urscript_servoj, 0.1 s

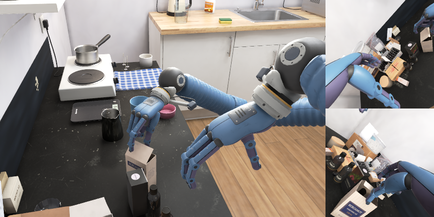R joints 52 49 -18 98 83 -62 -20, 832 -373 937, 34 32 -88, 64 61 47, 42, tips 15 1 143, 15 82 142, 6 35 80, -9 31 70. L joints 123 21 -91 103 -103 87 -98, 701 -92 1084, 0 0 -100, -100 0 0, 116, tips 15 27 139, 23 -111 142, 6 -111 142, -11 -111 137. Torso joints 231. Camera 896 261 1455, -17 -84 -52, -98 20 1
servoj([0.9152, 0.8517, -0.3115, 1.7184, 1.4532, -1.0840, -0.3577]) # right
rq_move(163) # right
set_thumb([0.015, 0.001, 0.143]) # right
set_index([0.015, 0.082, 0.142]) # right
set_middle([0.006, 0.035, 0.080]) # right
set_ring([-0.009, 0.031, 0.070]) # right
servoj([2.1397, 0.3586, -1.5820, 1.7898, -1.8040, 1.5269, -1.7037]) # left
rq_move(0) # left
set_thumb([0.015, 0.027, 0.139]) # left
set_index([0.023, -0.111, 0.142]) # left
set_middle([0.006, -0.111, 0.142]) # left
set_ring([-0.011, -0.111, 0.137]) # left
set_torso([0.231])

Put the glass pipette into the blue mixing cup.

servoj([0.9087, 0.8429, -0.2977, 1.7183, 1.4615, -1.0608, -0.3666]) # right
set_thumb([0.015, 0.002, 0.143]) # right
set_middle([0.006, 0.034, 0.080]) # right
set_ring([-0.009, 0.032, 0.070]) # right
